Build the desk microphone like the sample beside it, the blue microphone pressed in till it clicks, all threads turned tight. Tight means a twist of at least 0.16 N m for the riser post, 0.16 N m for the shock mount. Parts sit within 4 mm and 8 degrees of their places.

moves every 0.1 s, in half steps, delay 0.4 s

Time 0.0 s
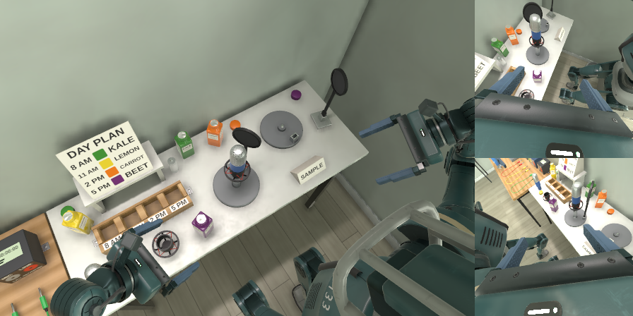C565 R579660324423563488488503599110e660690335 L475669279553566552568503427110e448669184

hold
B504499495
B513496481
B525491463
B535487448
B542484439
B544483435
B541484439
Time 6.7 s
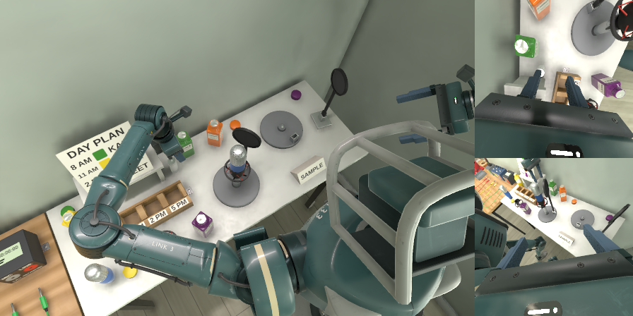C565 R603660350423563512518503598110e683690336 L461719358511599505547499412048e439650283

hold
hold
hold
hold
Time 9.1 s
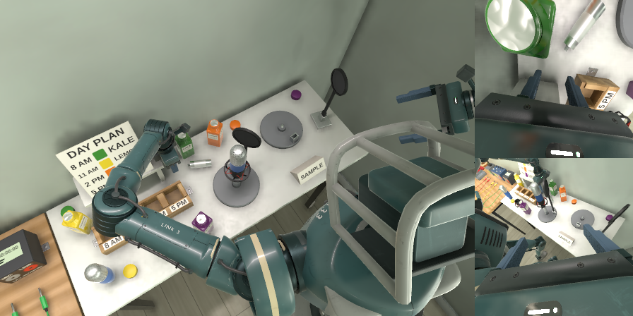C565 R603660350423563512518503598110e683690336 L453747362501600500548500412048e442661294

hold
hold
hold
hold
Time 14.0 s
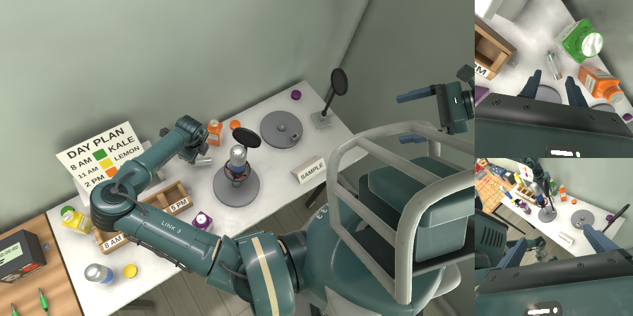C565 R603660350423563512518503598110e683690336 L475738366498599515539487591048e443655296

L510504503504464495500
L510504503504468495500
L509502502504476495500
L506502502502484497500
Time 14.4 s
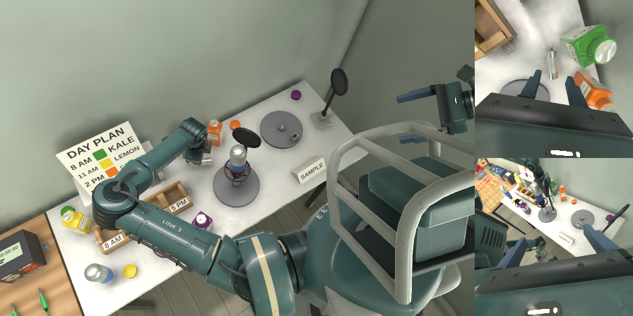C565 R603660350423563512518503598110e683690336 L477739366498599517516484597048e443656296

hold
hold
hold
hold
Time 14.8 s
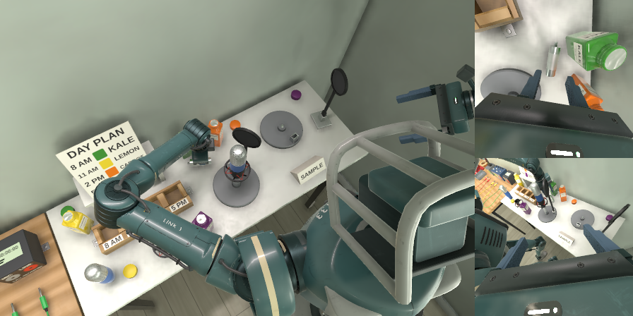C565 R603660350423563512518503598110e683690336 L479740367498598519492481598048e443656297

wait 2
L495508494
L491520488
L492538491e500508503
L497550500e505524514
L504554511e507542520
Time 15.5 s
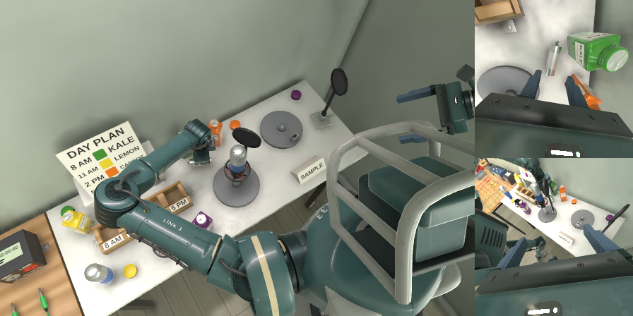C565 R603660350423563512518503598110e683690336 L479740367498598519489480597048e443657297

L509552517
L508542516
L503534510
L501522506
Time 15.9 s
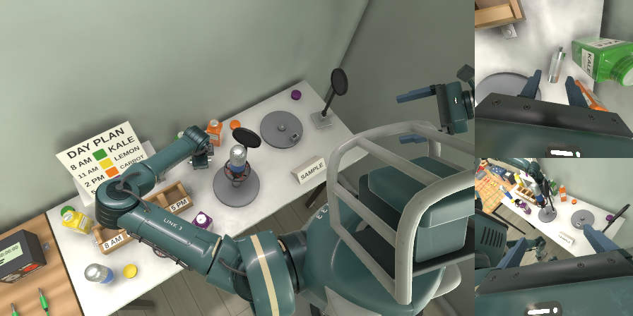C565 R603660350423563512518503598110e683690336 L478749366498598519489481598048e444662299

L499514502
hold
L499508502
hold
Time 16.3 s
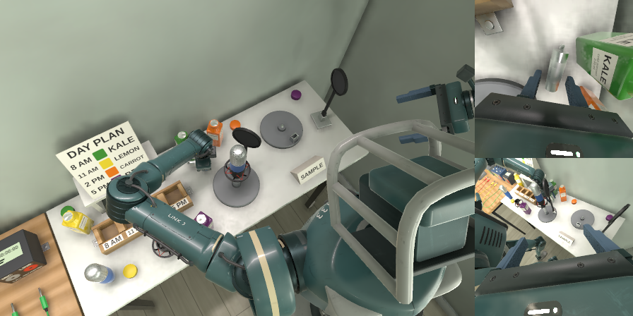C565 R603660350423563512518503598110e683690336 L480758369498598519489481597048e446666302

hold
L499508502500500500492
hold
L499506504
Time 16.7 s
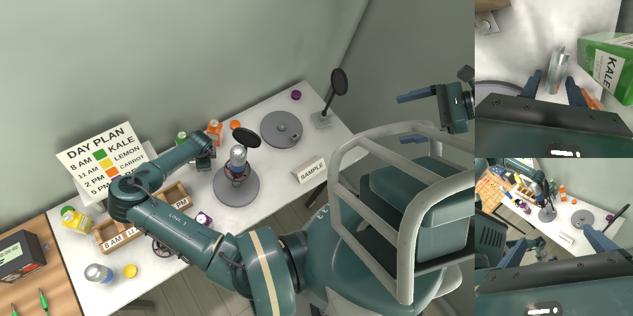C565 R603660350423563512518503598110e683690336 L480758369498598519489481598049e446666302

L499506504503500500492
hold
L500504507504500501492
hold
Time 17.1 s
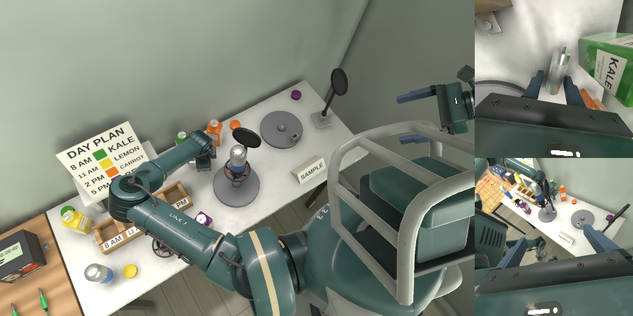C565 R603660350423563512518503598110e683690336 L480758369498598517489482598041e446667303

L499504504503500500492
hold
L499504504502500501492
hold
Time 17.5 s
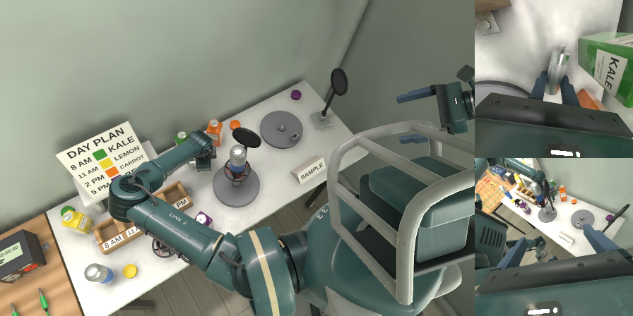C565 R603660350423563512518503598110e683690336 L480758369498598518489482598028e446667303

hold
hold
hold
hold
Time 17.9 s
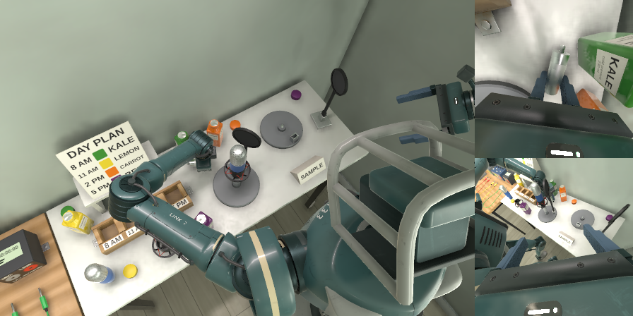C565 R603660350423563512518503598110e683690336 L480758369498598518489482598027e446667303

L499492502
L500480500
L502458494501500498500
L503440490
L501430488500502500500e488466476
L503426490e491462478
L502422491505506504500
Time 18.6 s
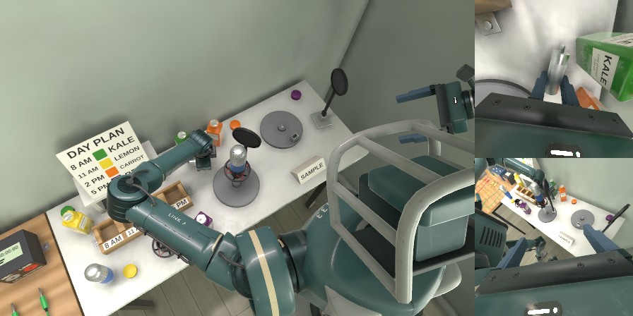C565 R603660350423563512518504598110e683690336 L480756369498598519489481598027e446666302

L500420493511512506500
L500416497517518511500
L500416503520522513500
L506416509522524517500e497472475
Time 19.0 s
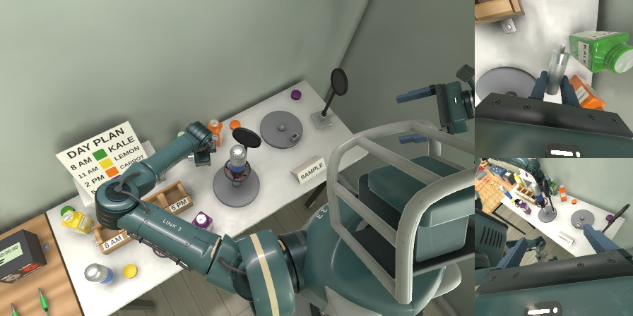C565 R603660350423563512518503598110e683690336 L480740366498598520490480597027e443659297

L511418516524524518500e501470483
L519420522523524520500e505470494
L523422525520522520500
L531426529521522521500
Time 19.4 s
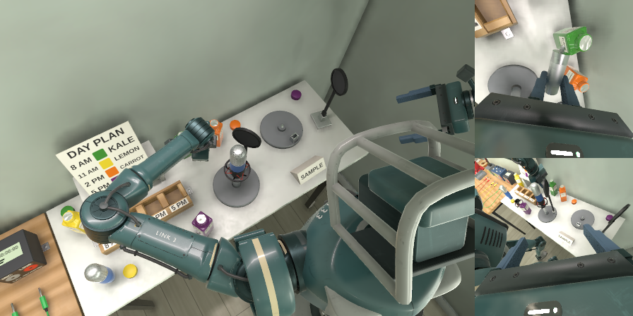C565 R603660350423563512518503598110e683690336 L480722366493594533506467594027e440654289

L538428532521522521500
L544434534520520523500
L549438535521520526500e529462537
L553442536521518526500e534460541
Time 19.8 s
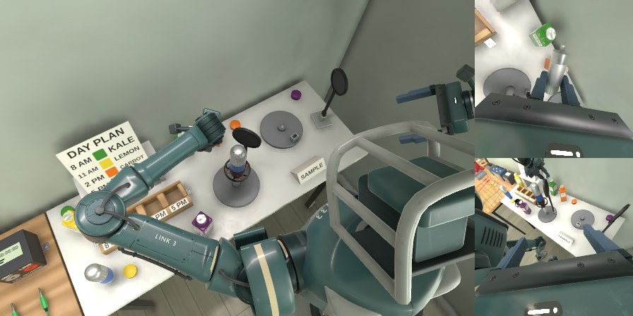C565 R603660350423563512518504598110e683690336 L485703371486584552531453583027e442646288

L558446537521518526500e539462545
L559452538519518527500e545464550
R499500502500500500460 L562456537519516527500e551466552
R491502508501498496460 L568462537520514530500e556470555
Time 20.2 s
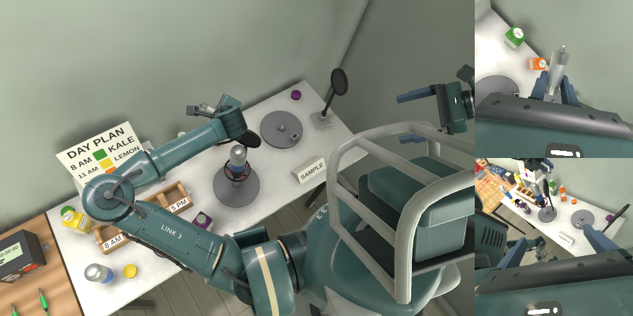C565 R603660350423563512518503598110e683690337 L496689379480572567551449569027e448638295

R482506517503496490460 L570468534520514530500e566472555
R470508530503494482460e489458534 L568476532518512529500e568476552
R458510541505492476460e465456559 L565482527517510528500e569482548
R449512549506490472500e440460578 L568490527515510529500e575488550
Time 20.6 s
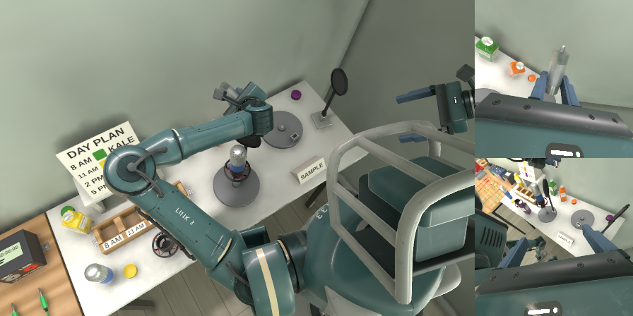C565 R602660351424564512518503598097e683689337 L510679386476556579569453555027e459631307

R446514554507486470500e432456576 L573498526517510531500e584492552
R442516559507486468500e436446564 L573510523517508533500e592500551
R444516560506486466500e443436552 L572522518517508533500e596510549
R444514560504484468500e442432543 L567534511517506533500e599520545
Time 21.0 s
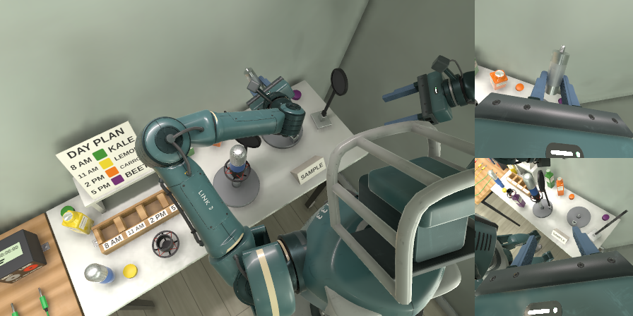C565 R593663359435575510512497599061e677679348 L525676392472540587582463543027e474626318

R444512560504484468500e439428537 L561542506517504533500
R442512556503484470500e430426532 L554548501516504532500
R439510554503482470500e421426528 L548548496514502531500
R435508551502482468500e414422520 L539538495512500527500
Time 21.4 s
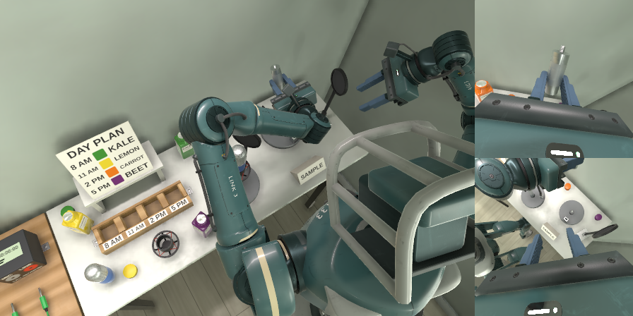C565 R581666372454589507498492600048e663666360 L541680396470521593592480534027e495628329

R435504549499482469500e409420511 L528524496508500519500
R435504546499482472500e399424503 L514512498
R439504544499482472500e394438497 L503504500500500503500
R450502535500486477500e408454492 L500500500
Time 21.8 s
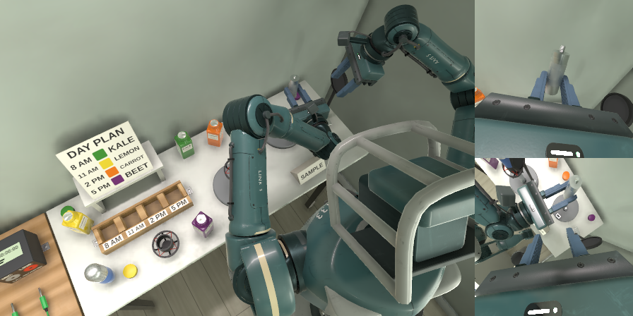C565 R569668383476597503484493598048e646650366 L552690396468503595595497532027e514637335

R465502523499490484500e433466489
R481502511e462482494
R492500504e487494497
hold
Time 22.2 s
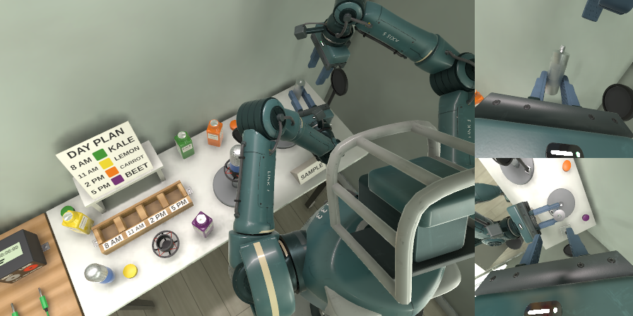C565 R557669392495600501472498596048e630638366 L553692396468500595595500532027e517638336

R498500499500500500500
hold
hold
hold
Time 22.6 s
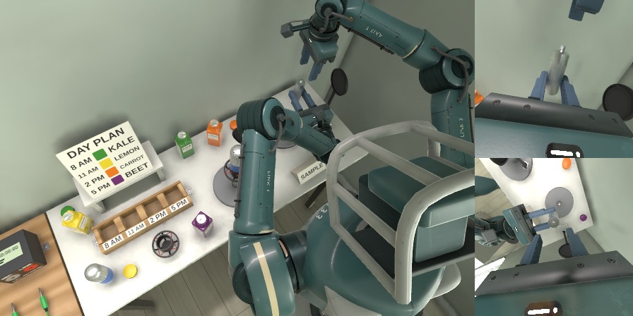C565 R554669394500600500469500595048e621634364 L553692396468500595595500532027e517638336

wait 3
R498508499
R496518499
R492532501
R489544501
R490548500
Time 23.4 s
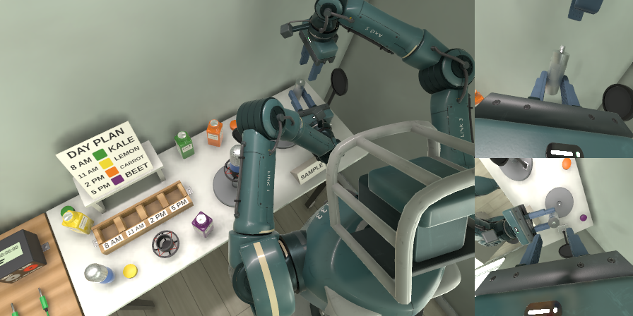C565 R554669394500600500469500595048e620634365 L553692396468500595595500532027e517638336

R493546500
R496542499
R498536499
R500526500
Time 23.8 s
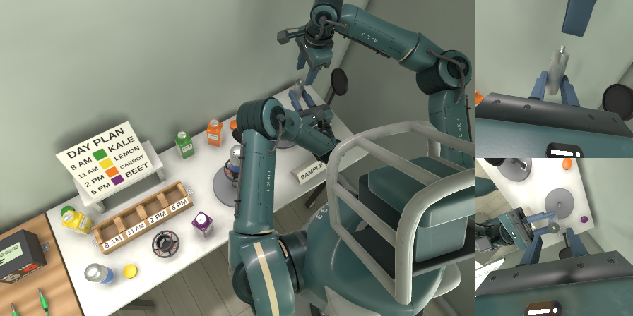C565 R552677394500600500469500595048e620638366 L553692396468500595595500532027e517638336

R500516500
R500508500
hold
hold
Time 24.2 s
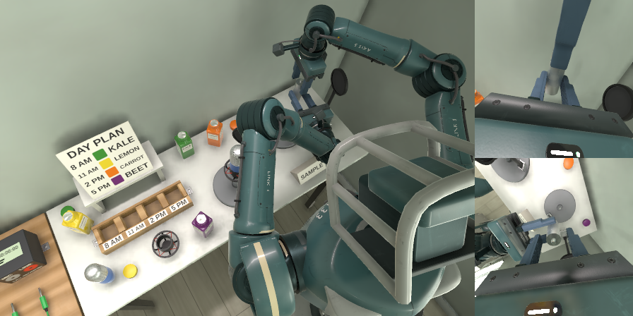C565 R551685394500600500469500595048e621641367 L553692396468500595595500532027e517638336

hold
R501504498500500500493
R503508500
R502506501500500500492
R500502500
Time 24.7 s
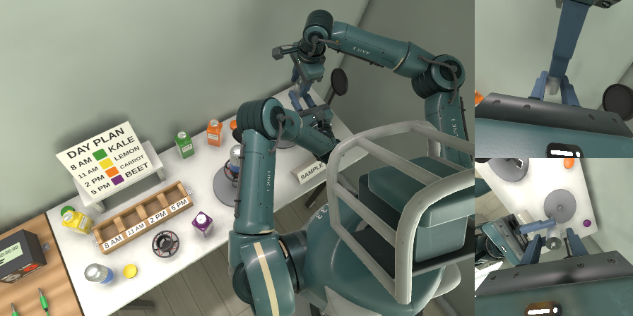C565 R551687394500600500469500595048e621642368 L553692396468500595595500532027e517638336

R498500499500500500492
hold
R500500500500500500492
hold
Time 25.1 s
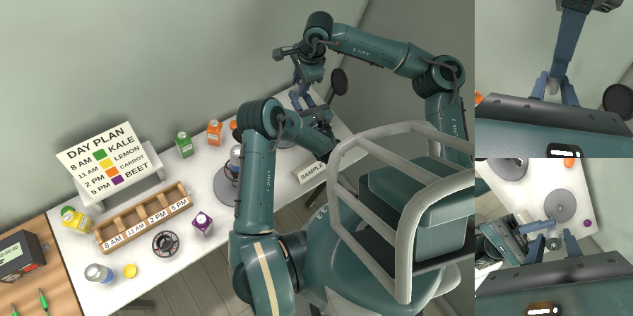C565 R552688394500600500469500595035e622643368 L553692396468500595595500532027e517638336

R500500500500500500492
hold
hold
L500500500500500500521
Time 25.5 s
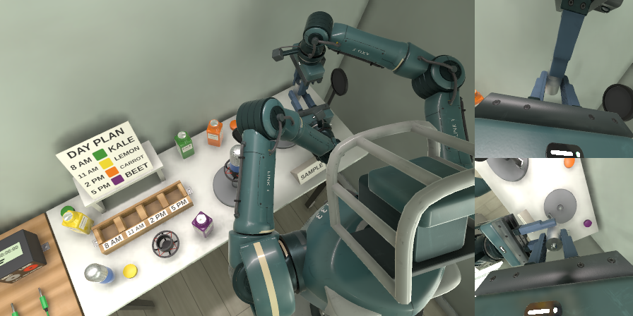C565 R552688394500600500469500595027e622643368 L553692396468500595595500532027e517638336

hold
hold
hold
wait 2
L502500494
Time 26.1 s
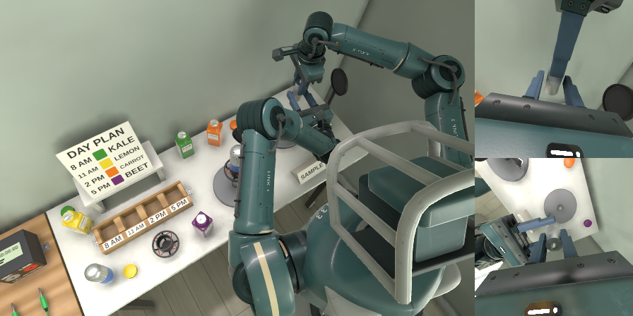C565 R552688394500600500469500595027e622643368 L553692396468500595595500532043e517638336

L507500485
L510500470
L515500454
L511496443498500499500
L501490440494500498500
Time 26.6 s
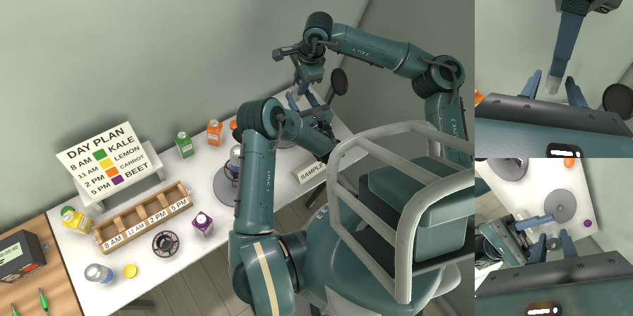C565 R552688394500600500469500595027e622643368 L554692395468500595595500532048e517638336

L474482445486498495500
L444470457476496492500e437440474
R499504502500498500500 L424460467470496490500e414418454
R499514504500492500500 L417454474469494488500e390426443
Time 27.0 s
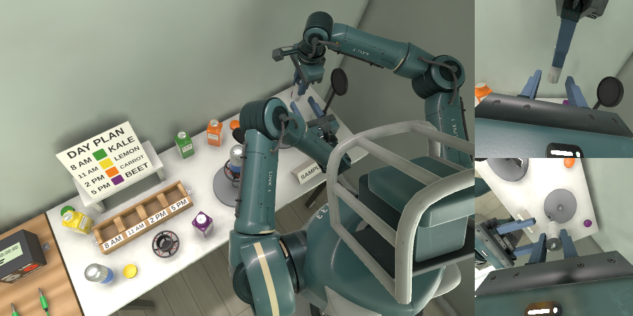C565 R552688394500600500469500595027e622643368 L556691384469502595595500531048e519638335

R498532509500486500500 L411454478467494487500e371446434
R497552513500478500500 L412456480467496487500e367462423
R498564516501472498500 L411460478467496487500e367486421
R497570518501470498500 L408466475467496487500
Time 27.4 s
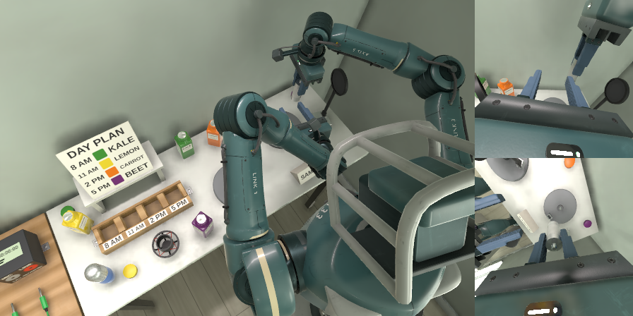C565 R552689394500600500468500595027e622643368 L543684376467520592594501533048e506626330

R497572518500468500500 L405482473467496487500
R497574518500468500500 L406500465467496487500
R498572519502468501500 L408518459467496490500
R497572518502468501500 L410532453467496490500e427540421
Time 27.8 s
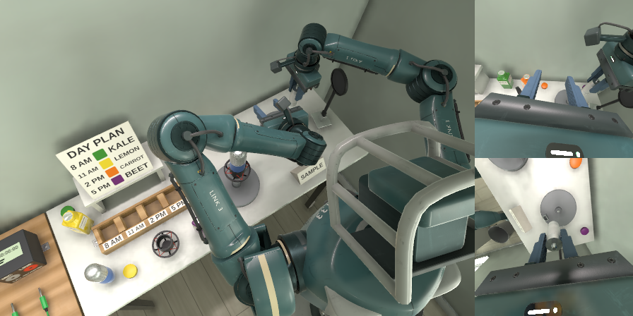C565 R551700397500600500452500587027e621648369 L524675371467545583593501537048e478618314

R497570518500470500500 L415544450469496488500e438544423
R497568518500470500500 L419552448470496490500
R498558516500476500500 L421556449476496492500
R499540512500484500500 L422556450484496495500
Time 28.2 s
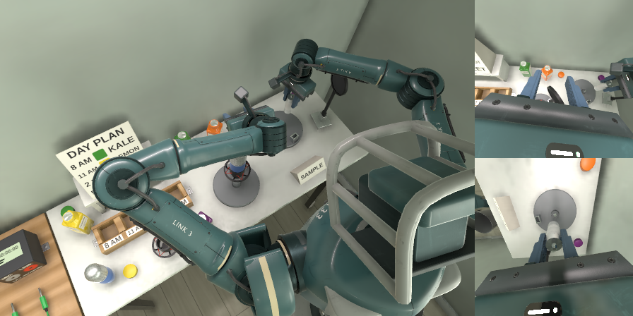C565 R550718401500600500430500571027e619659371 L501677362469569566592504539048e452626291

R499520504500490500500 L424552452491498498500
R499506502 L424548454
L435540463
L454526475500500500500
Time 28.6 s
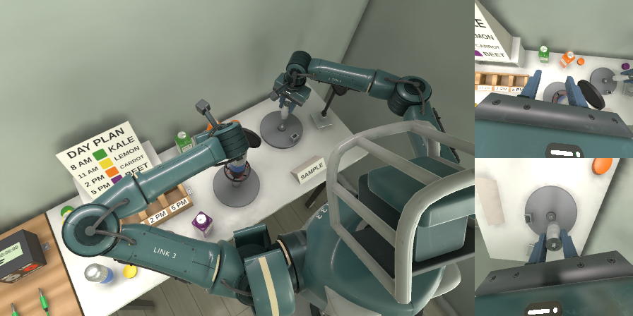C565 R550731404500600499418500558027e616666371 L483688352472581552591505541048e440640275

L475512486
L491504496
hold
L500500500
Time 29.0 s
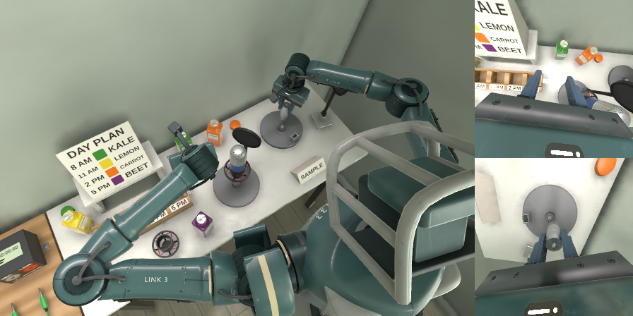C565 R549732405500600500417500556027e616666371 L470696344472582551591505541048e436655258

hold
hold
hold
R501498498
hold
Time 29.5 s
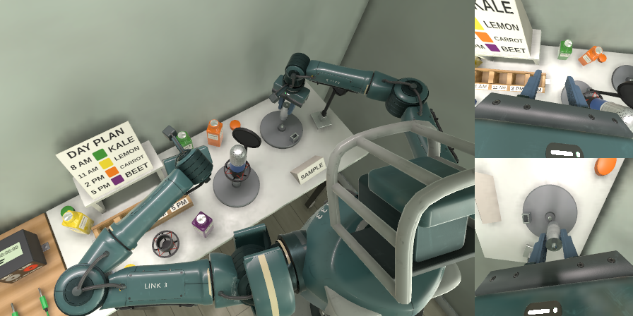C565 R549732405500600499417500556027e616666371 L468697343472582550591506541048e436656257

hold
hold
hold
R498500499
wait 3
R500506497
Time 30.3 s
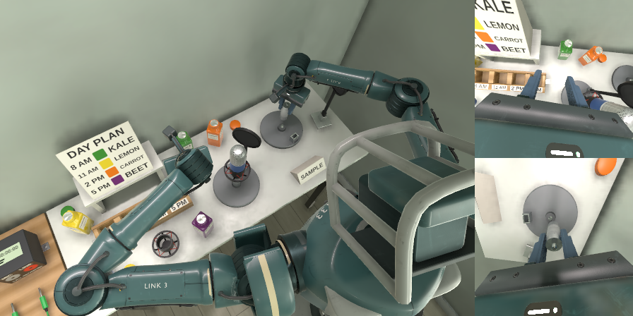C565 R550732404500600499417500556027e616666371 L468697343472582550591506541048e436656257

R500514493
R503524490
R504530488
R503530490
R502526494
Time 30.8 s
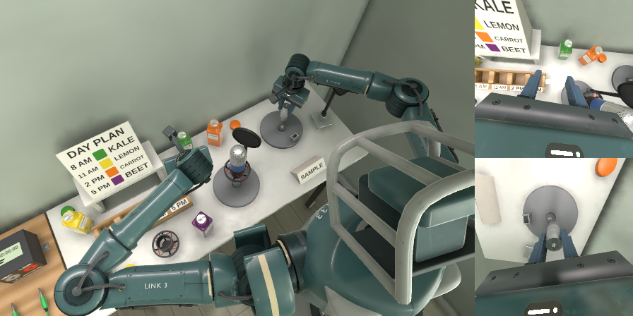C565 R549733403500600499417500556027e616667371 L468697343472582550591506541048e436656257

R501522498
R500520500
R500514500
R500510500
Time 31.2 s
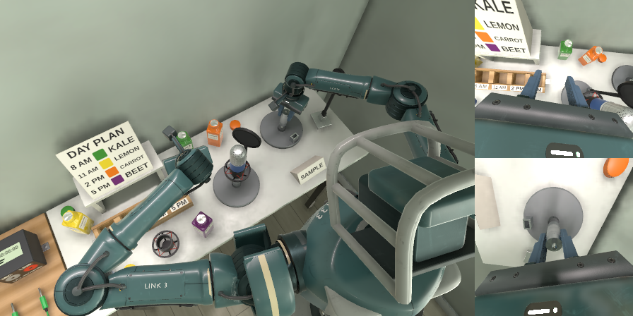C565 R550740401500600499417500556027e617670371 L468697343472582550591506541048e436656257

hold
hold
hold
R502506501501542498500
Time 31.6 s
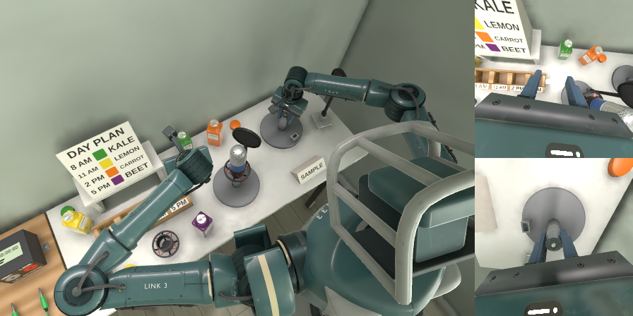C565 R550742401500600499417500556027e617671371 L468697343472582551591506541048e436656257

R502506501500586500500
R500506500500604500500e500494500
R500506500500606500500
R500506500500606500500
R500506500500606500500
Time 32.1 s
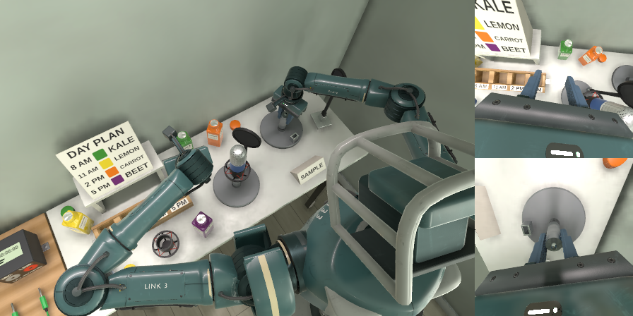C565 R550742401500600500430500572027e617671371 L468697343472582550591506541048e436656257

R500506500500604500500
R500506500499606502500
R500506500499606502500
R500504500499606502500
